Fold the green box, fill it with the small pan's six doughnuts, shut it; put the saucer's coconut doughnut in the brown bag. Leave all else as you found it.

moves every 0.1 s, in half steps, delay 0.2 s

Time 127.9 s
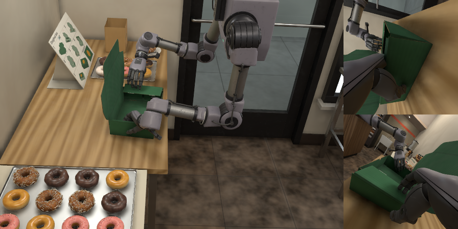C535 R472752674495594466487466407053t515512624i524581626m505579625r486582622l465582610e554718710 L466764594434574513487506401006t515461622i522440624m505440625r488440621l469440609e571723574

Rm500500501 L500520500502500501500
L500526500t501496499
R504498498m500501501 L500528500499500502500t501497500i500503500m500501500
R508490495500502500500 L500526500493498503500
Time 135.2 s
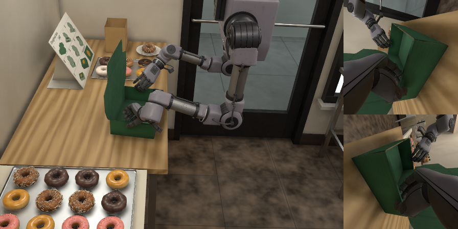C535 R473748669434575499493493400017t515532623i522563625m505564625r488566621l468565610e582722686 L466748594435575513487507401017t516468623i522436625m505436625r488434621l468434609e569723574

R512452510489504469500m500507500 L510452488506496468500t500508501i501493500m500493500
R507484504r500503500 L503484495504498486500l499496500
Rr500499500 Lr500499500
Lt500501500
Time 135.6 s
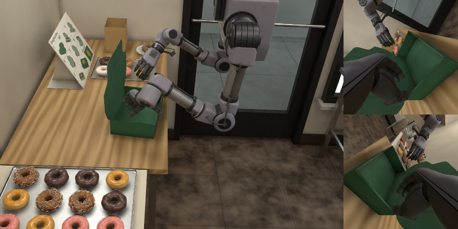C535 R477735671451587495488487402034t515522624i523572625m505571625r487574622l467573610e576722695 L469735591452586515493513401034t515477624i523429625m505428625r487427622l467428609e562722568

hold
R497500501
hold
L499500502
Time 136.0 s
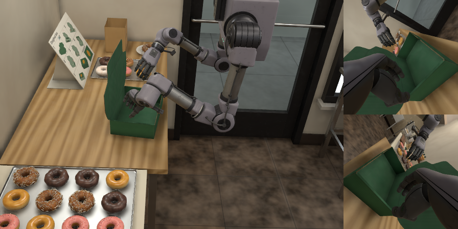C535 R477735671452587494488487402036t514521624i523572625m505572625r487573622l466573610e576722695 L469735591453587515493514401036t515479624i523428625m505428625r487427622l466427609e562722568

hold
hold
hold
hold
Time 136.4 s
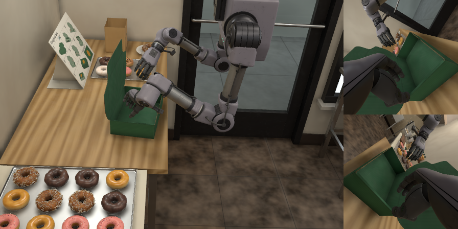C535 R477735671452587494488487402036t514521624i523572625m505572625r487573622l466573610e576722695 L469735591453587515493514401036t515479624i523428625m505428625r487427622l466427609e562722568

Lt500504501i501495502m500504498r500501499
Lt499514502i501484503m500517487r501513493l501506499
Lt499525500i502476501m500527469r502530475l505523490
Lt500528498i502476498m500524460r502531456l507534472
Lt501521497i502483497m500512467r501517458l505529458
Lm500503482r500504471l502511464
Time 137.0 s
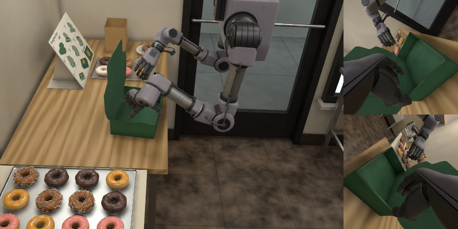C535 R477735671451587494488487402036t514521624i523572625m505572625r487573622l466573610e576722695 L469735591453587515493514401052t514497626i525408627m505451603r489450606l470443604e562722568

Lm500501493r500501490l500502481
Lm500499495r500500494l500499492
Ll500500496
Rt500496501i500505502m500496498r500499499
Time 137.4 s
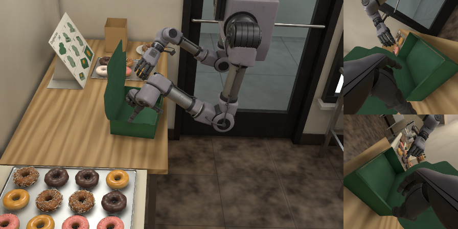C535 R477735671452587494488487402036t514521624i523572625m505572625r487573622l466573610e576722695 L469735591453587515493514401071t515512623i526395625m505458577r489461569l473463563e562722568

Rt500486502i501515503m500483487r501487493l501494499
Rt500475500i502524501m500476471r502473477l505475489
Rt501472498i503526498m500477456r502470458l507464470
Rt501479497m500487467r501482455l505472455
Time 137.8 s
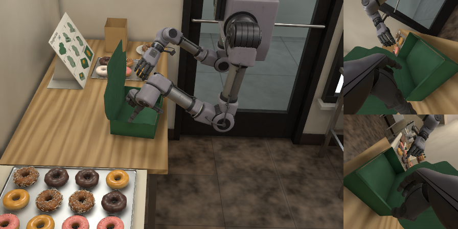C535 R477735671451587494488487402044t514513626i524583628m505561617r488564618l467570609e576722695 L469735591453587515493514401071t515512623i526395625m505456574r489460566l473463560e562722568

Rm500498482r500494469
Rt500496499m500500492r500499489
Rm500500496r500500495l500500495
Rl500501497
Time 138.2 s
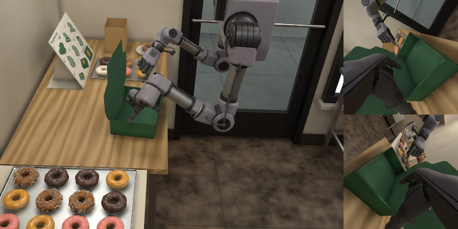C535 R477735671451587494488487402070t515488623i526603625m505544578r489540569l473536564e576722695 L469735591453587515493514401071t515512623i526395625m505456574r489460566l473463560e562722568

R501500506498504499500t500502500i500499500r500501498l500502497 L501500498t500497501i500502501
R501502532494520494500t500503501i500497501 L510498485500498493500
R503502559491538492500t500509503i500492502m500500498r500500498l500500498 L519496474501496487500t500495501
R503502570489546491500t500503501i500500499m500500499r500500499l500500499 L522494469502494485500i500503501
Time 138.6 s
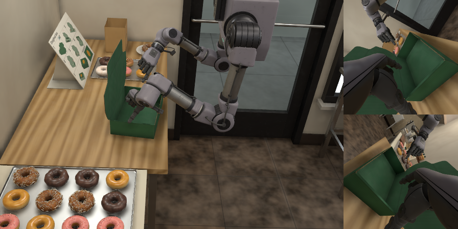C535 R477735672452588495484486402068t515489623i525601626m505543575r489540566l473537560e577721699 L470735591453587515493514401070t515511623i526396625m505456574r489460566l473463560e562722566

R503502573488548490500t500505501i500501499 L524494466502494482500t500495501i500505501
R503502573488548490500t500508501i500498500m500500498r500500499l500501499 L524496466502494482500t500498500i500501500
R503502573489548491500t500501500i500500499m500500501r500500501l500500501 L523496467504494483500t500496500i500503499
R503502573489548491500t500502499i500496499 L523494467502494485500t500496500i500503500
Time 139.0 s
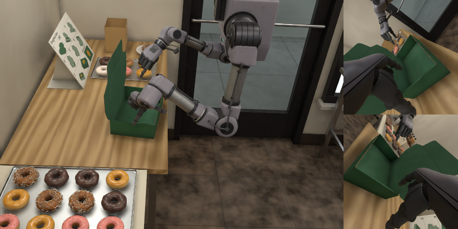C535 R478736688459591502452481415061t515495625i525598626m505543573r489540565l473538559e586714718 L475734584464592514499515401062t515506624i525401626m505456574r489460566l473463560e564720552

R497502572489548491500t499500500i500498500m500500501r500500501l500500501 L521494466502494485500t499495500i499504500
R471504564489546491500t500498499i500499500m500500501 L518496471502496485500t499495500i499505500
R442508553491542492500t500501499i500497500 L516496475501496487500t500495500
R426508545491540492500t500502500i500496500 L513496475502496489500t500496500i500504500
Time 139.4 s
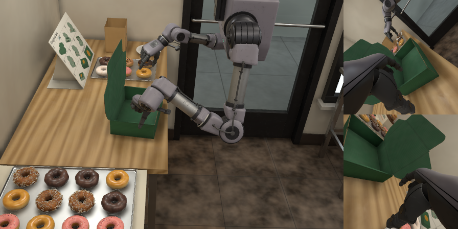C535 R478737704469595507424479439056t515498625i525595626m505543574r489540566l473538559e588708730 L481733577474595515505517402055t515501625i525405626m505456574r489460566l473463560e567716538

R423508546491540492500t500505500i500495500 L515496476502496489500t500496500i500504500
R427508548491540492500t500506500i500495500 L516496479502496489500t500496500i500505500
R427508548492540490500t500506500i500495500 L516496479502496489500t500496500
R425508547492540490500t500504500i500495500 L514496478502496489500t500496500i500504500
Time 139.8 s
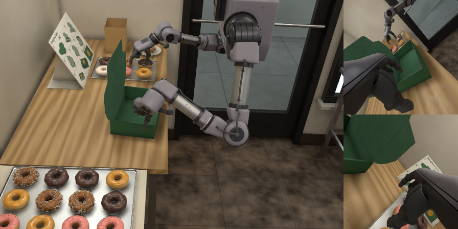C535 R463738714477597507408481466051t515501625i524590626m505543575r489540566l473538559e573713724 L484732572482597515510517402047t515496624i524410626m505456574r489460566l473463560e569710528

R424508544491540492500t500504500i500495500 L514496478502496489500t500496500i500505500
R425506547493538493500t500504500i500495500 L514498478502496489500
R428506546494538491500t500505500i500495500 L515498476502496489500t500497500i500505500
R426508545492540490500t500503500i500495500 L517498477502496489500i500505500
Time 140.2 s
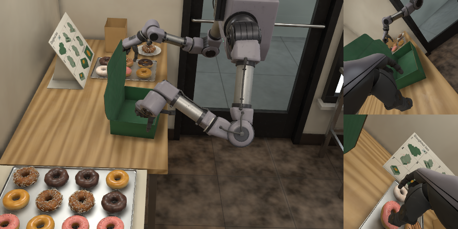C535 R447740725486599505401486496042t515507624i524584626m505543575r489540566l473538559e554715718 L488731567489598516514517403040t515491624i524416626m505456574r489460566l473463560e571704518

R429508540491536492500t500503500 L514498478502498489500t500498500i500505500
R456504524496522495500t500502500 L508498488t500497500i500504500
Rt500503500
R500502500t500503500 Lt500497500
